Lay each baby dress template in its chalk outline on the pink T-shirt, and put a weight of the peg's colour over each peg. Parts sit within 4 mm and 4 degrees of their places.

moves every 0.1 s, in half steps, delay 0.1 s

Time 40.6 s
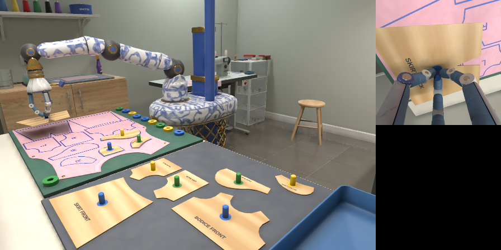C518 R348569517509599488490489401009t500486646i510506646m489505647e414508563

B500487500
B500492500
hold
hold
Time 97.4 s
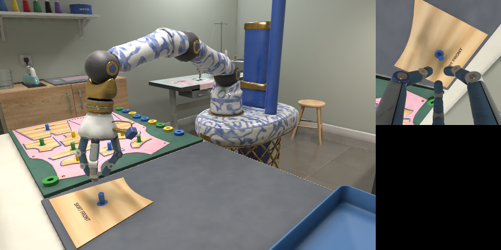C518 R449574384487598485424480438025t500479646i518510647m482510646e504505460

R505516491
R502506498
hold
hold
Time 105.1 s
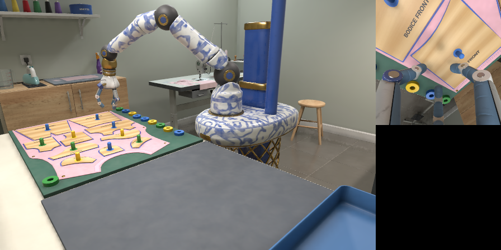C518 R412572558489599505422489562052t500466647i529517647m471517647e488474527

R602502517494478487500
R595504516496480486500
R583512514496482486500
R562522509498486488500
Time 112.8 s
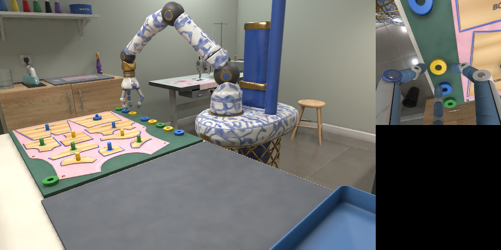C518 R429578575498600499400498509053t500465647i530517647m471517647e491473540

R498552500t500503500i497498500m503498500
R498544500t500505500i495497500m505497500
R502522500t500505500
R502508500t500505500i495497500m505497500
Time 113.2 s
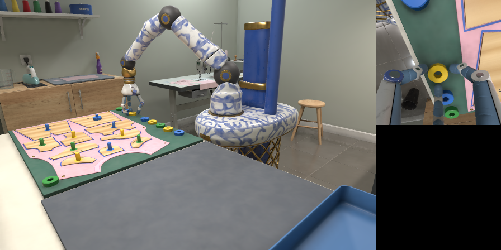C518 R429587575498600499400498509044t500470647i526515647m474515647e488476542

Rt500505500i495497500m505497500
Rt500505500i495497500m505497500
Rt500502500i497499500m501500500
Rt500505498i493496497m507496497
Rt500510496i487492494m513492494
R500496500t500513494i482489491m518489491
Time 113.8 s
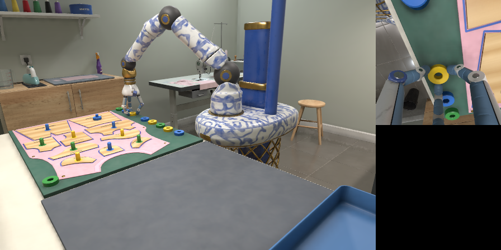C518 R429587575498600499400498509036t500474647i523513647m477513647e487476542

R500478500
R497458496i483491492m517490492
R486448476
R475450451
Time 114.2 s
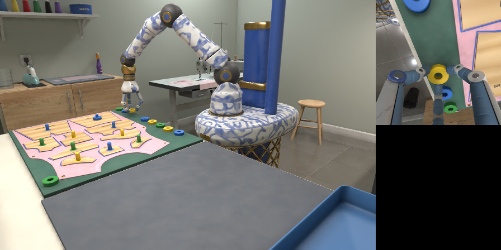C518 R428580573498600499400498509035t500474646i522513647m478513647e490473540

R461464427
R454482410
R449494402498500502500
R449500400
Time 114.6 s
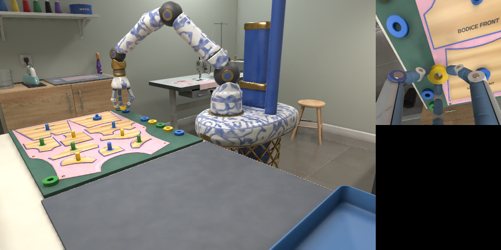C518 R418575555498600499400498509035t500474646i522513647m478513647e488474531

R449500402
R449500402
R450498404
R450498404
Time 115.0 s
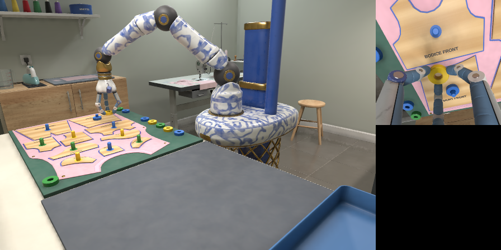C518 R407575533498600498400498509035t500474646i522513647m478513647e483479522

R449500402
R449500400
R449500400500498502500
R450500404
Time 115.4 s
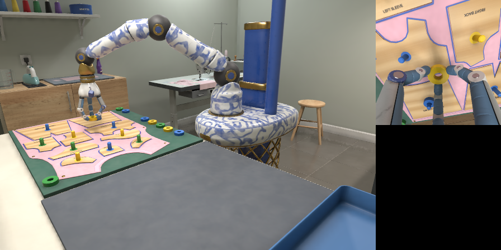C518 R396575512498600499400498509035t500474646i522513647m478513647e476490513

R455500414
R461500425
R469504442
R478506461
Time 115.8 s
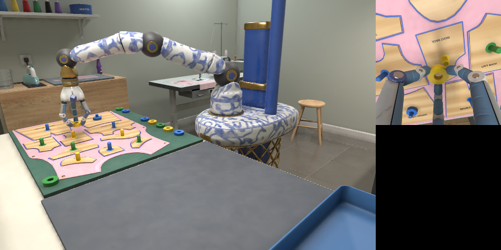C518 R388575495498600499400498508035t500474646i522513647m478513647e470506507

R489504481
R497500494
hold
hold
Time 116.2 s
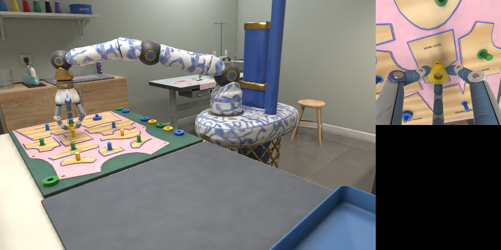C518 R386576493498600499400498508035t500474646i522513647m478513647e468509507

hold
hold
R500502502
R503508504
R503512504
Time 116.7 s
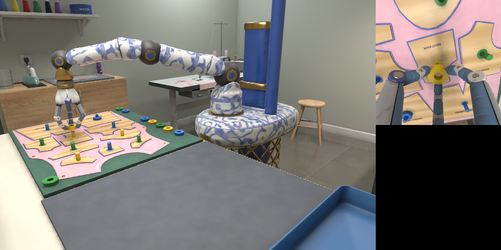C518 R386577493498600498400498508035t500474646i522513647m478513647e469509507

R500514502t500512496i484490492m517491492
R500518500
R500522500
R500522500
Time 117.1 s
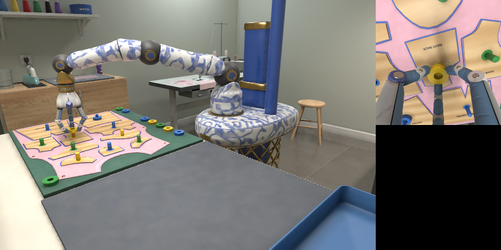C518 R386581493498600498400498508035t500474646i522512647m478513646e468510507

R500522500t500509496i487493494m513493494
R500518500t500503499i496497499m505498499
R500514500t500499500i501500500m499500500
Rt500499500i501501500m499501500
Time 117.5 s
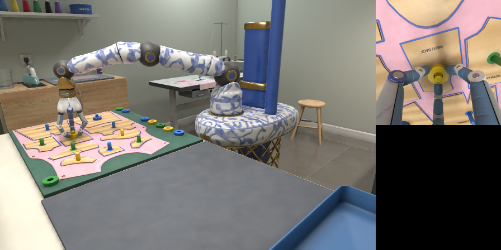C518 R386585493497600498400498508037t500473647i524513647m477513647e468511506

R502502500t500498500i501501500m498501500
Rt500498500i501501500m498501500
Rt500495500i505503500m495503500
hold
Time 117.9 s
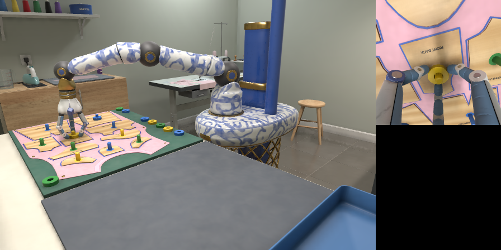C518 R387586493497600498400498508043t500470647i526514647m475515647e468511506

R500498500t500499500i501501500m499501500
R500484500t500498500i502502500m497501500
R502464502t500498500
R516452516m498501500
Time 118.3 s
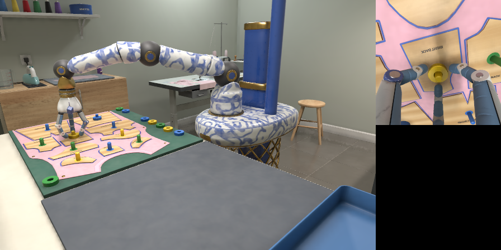C518 R387582493497600498400498508050t500467647i529517647m471516647e468509506

R533452534
R554464551
R570480562
R577490568502500498500
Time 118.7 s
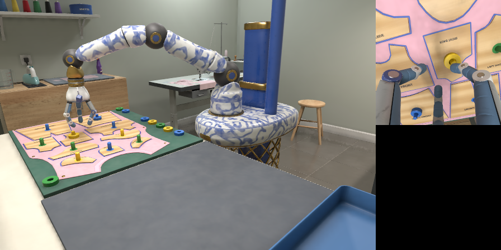C518 R397575503497600498400497508052t500466647i530517647m470517647e478489509

R579498567
R577500568
R577500568501502496500
R577500568
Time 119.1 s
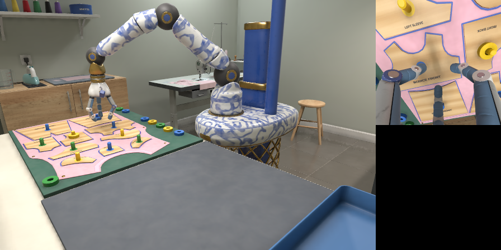C518 R414574518497600499400497509052t500466647i530517647m470517647e489474515

R577500568
R577500568
R577500570499500496500
R577500568
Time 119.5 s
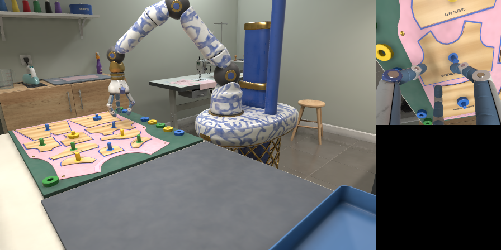C518 R431574533498600499400498509052t500466647i530517647m470517647e499465522

R574500566
R570502561502500498500
R560506552
R542514538502500498500
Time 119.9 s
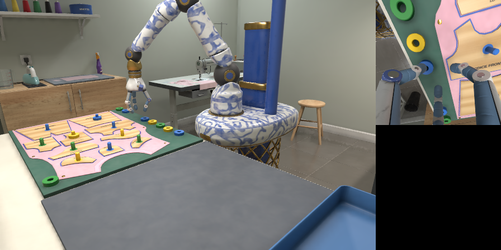C518 R446575546499600499400499509052t500466647i530517647m470517647e507460527

R526520523
R512516510
hold
hold
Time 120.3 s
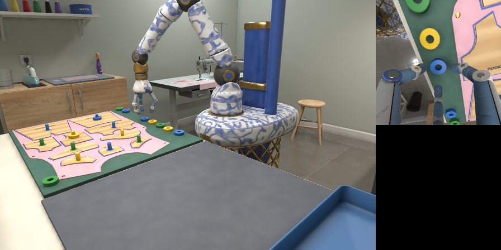C518 R450578549499600500400499509052t500466647i530517647m470517647e507460528

hold
R498512500
R498526500500500498500
R500534500
R500536500t500503500i497498500m503498500
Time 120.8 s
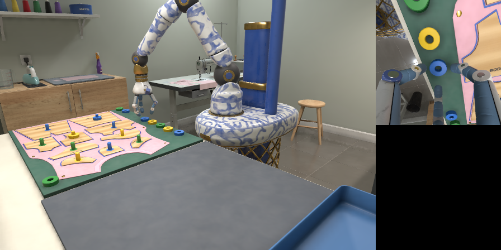C518 R449582549500600500400500509052t500466647i530517647m470517647e503462528

R500528500t500505500i495497500m505497500
R500516500t500505500
Rt500505500i495497499m505497499
R500502500t500505500i495497499m505497499
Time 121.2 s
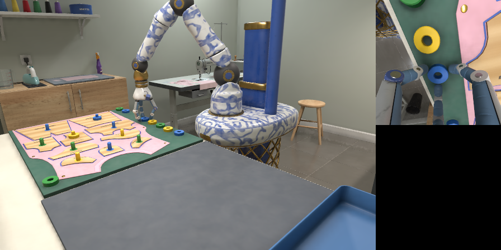C518 R449587549500600500400500509042t500471647i525515647m475514647e501464529

Rt500505500i495497500m505497500
Rt500501500i499499500m501500500
Rt500505498i493496497m507496497
Rt500510496i487492494m513493494
R500496500t500514495i483490492m517490492
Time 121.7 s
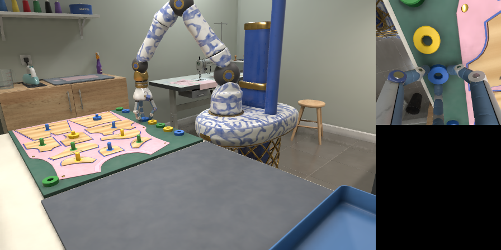C518 R449587549500600500400500509036t500474647i522513647m478513646e500464529

R500480500
R497462496
R481450483t500512495m515491493
R463448467
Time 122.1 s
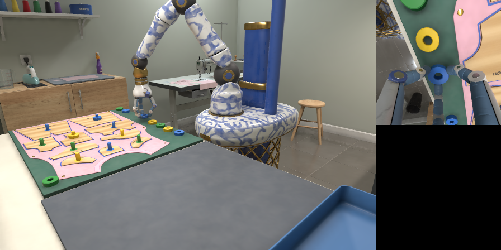C518 R448580547500600500400500509035t500474646i522513646m478513646e504462528

R444464448
R432482435
R425494430
R427498430
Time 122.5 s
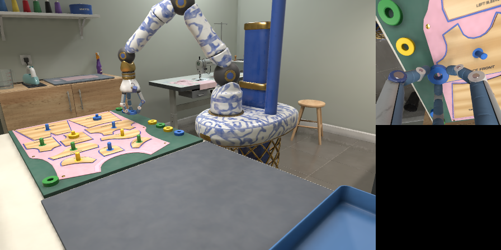C518 R434575534501600500400501509035t500474646i522513646m478513646e499465522

R434500437
R441502444
R455504458
R472504474
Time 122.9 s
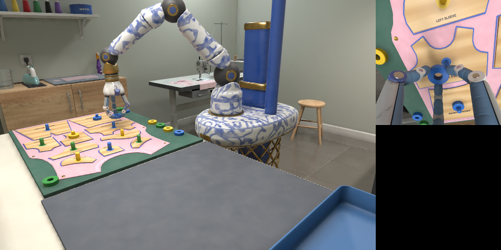C518 R421576522501600500400501509035t500474646i522513646m478513646e491472517

R486502488
hold
hold
hold
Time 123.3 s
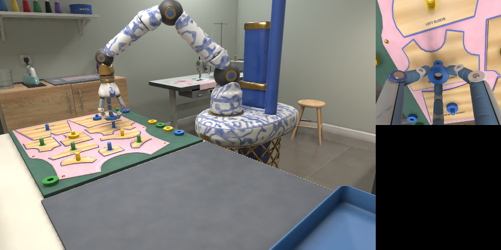C518 R419576521501600500400501509035t500474646i522513646m478513646e490473516

R502504500
R502510500
R502514500
R502514500
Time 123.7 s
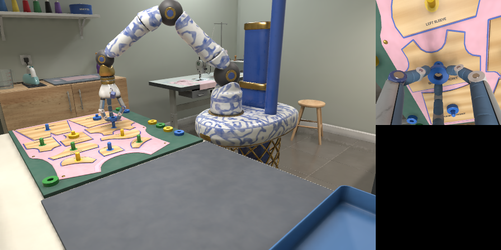C518 R420578521501600500400501509035t500474646i522513646m478513646e489473516

R500516500
R500520500
R500522500
R500524500t500509497i488493495m512493495
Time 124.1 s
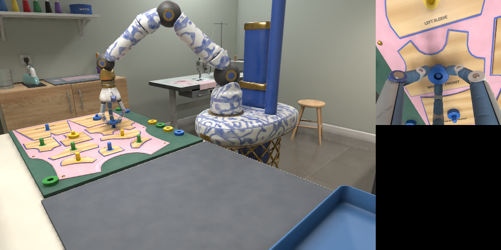C518 R419583521501600500400501509035t500474646i522513646m478513646e488475516

R502520500t500503499i496498499m504498499
R502514500t500499500i501500500m499500500
Rt500499500i501501500m499501500
Rt500498500i501501500m499501500
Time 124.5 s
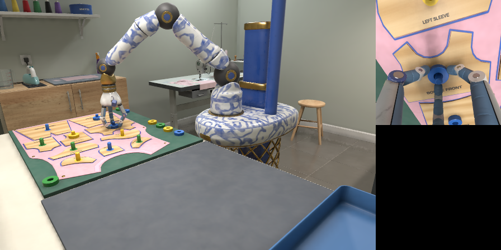C518 R420586520501600499400501509039t500472647i524514647m476514647e486476516

Rt500498500i502501500m498501500
Rt500494500i505503500m495503500
Rt500495500
R500498500t500499500i501501500m499501500
R500482500t500498500i503501500m498501500
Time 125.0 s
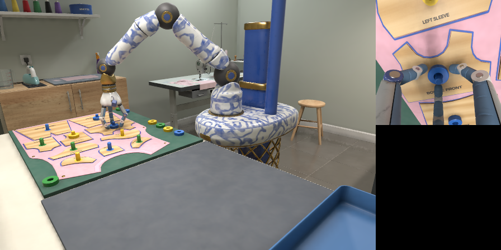C518 R420586520501600499400501509049t500467647i528517647m472516647e486476516

R505462503m498501500
R526452510
R554454520
R579468529500500500500
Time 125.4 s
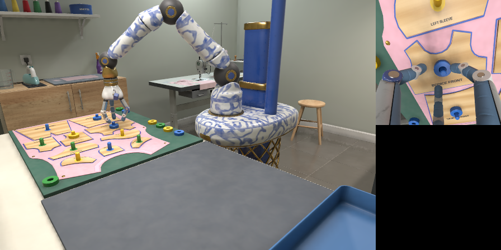C518 R425577523500600499400500509052t500466647i530517647m470517647e494469517

R594486537
R601496540
R603498539
R594502535
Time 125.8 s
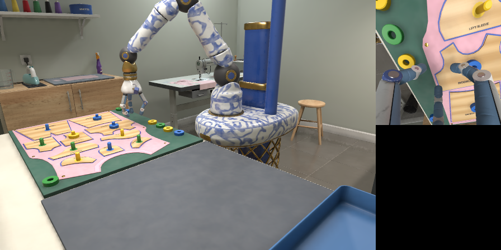C518 R447575531499600500400499509053t500466647i530517647m470517647e509459522

R581508530
R558514522
R534518513
R515514506
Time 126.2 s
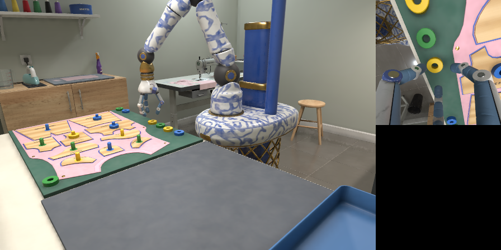C518 R460577536500600500400500509053t500466647i530517647m470517647e516456524

hold
hold
hold
R500514500
R500526500
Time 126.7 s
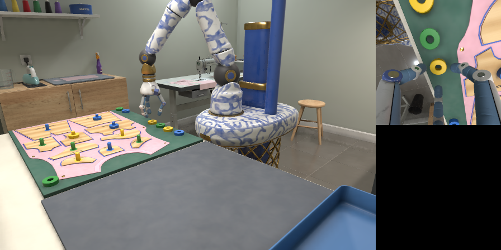C518 R460578536500600500400500509053t500466647i530517647m470517647e515457524

R498534500
R500534502500500502500t500503500i497498500m503498500
R500526502t500505500i495497500m505497500
R500516500t500505500
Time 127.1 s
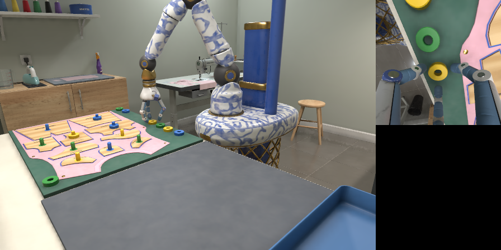C518 R460586536500600500400500509050t500467647i529516647m471517647e509459524

R500508500t500505500i495497500m505497500
Rt500505500i495497500m505497500
Rt500505500i495497500m505497500
Rt500501500i499500500m502499500
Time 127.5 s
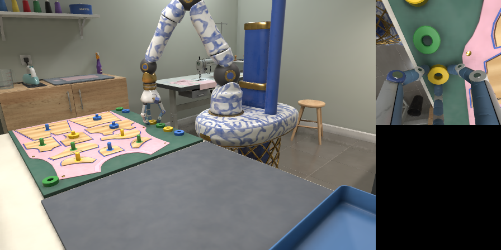C518 R460587536499600500400499509038t500473647i524513647m477513647e508459524

Rt500505498i493496497m506496497
Rt500510496i487492494m513493494
R500496500t500514494i482490491m517490491
R500480498
R497462496
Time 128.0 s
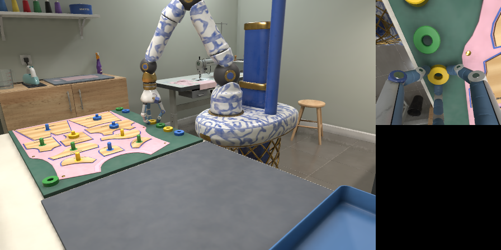C518 R460586536499600500400499509035t500474646i522513646m478513646e510459524

R489452481500502500500m516491493
R478450461
R465462440500504500500
R457480426500508500500
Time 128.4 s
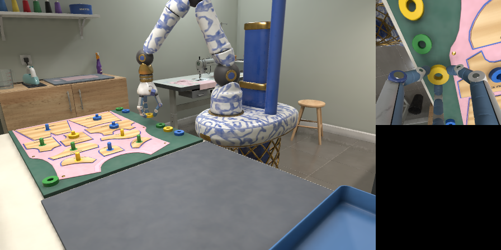C518 R456576528499600500401499511035t500474646i522513646m478513646e515457521

R451492416500508500500
R451498414500506500500
R451500416498508500500
R451500416498508500500
